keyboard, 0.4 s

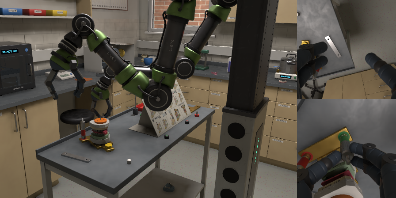R -220 477 1262, 8 100 2, 96 -8 26, 12, tips 0 -16 145, 12 13 146, -12 13 146. L -278 257 885, 0 100 0, -83 0 -55, 56, tips 0 37 145, 12 -36 147, -12 -36 147. Base. Camera 590, 1 29 96, 100 -2 0

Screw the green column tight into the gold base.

R> d1 q43 z4 thumb 0 -4 1 index 0 4 1 middle 0 3 1
